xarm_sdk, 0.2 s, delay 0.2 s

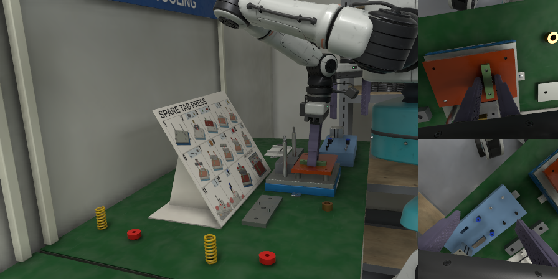R 364 -236 163, 0 0 -100, 43 90 0, 109. L 312 55 77, 8 4 -100, -41 91 0, 26. Base. Camera -244 907 370, 74 -64 -22, -66 -75 -6
right.set_servo_cartesian([363.6, -236.3, 162.6, 180.0, -0.1, 154.4])
right.set_gripper_position(726)
left.set_servo_cartesian([312.1, 54.8, 77.3, -180.0, 4.9, -155.5])
left.set_gripper_position(171)
base.move(0.0, 0.0, 0.0)

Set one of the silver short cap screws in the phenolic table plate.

right.set_servo_cartesian([363.6, -236.3, 162.7, 180.0, -0.1, 154.4])
left.set_servo_cartesian([311.9, 54.5, 97.8, -179.9, 5.0, -155.5])
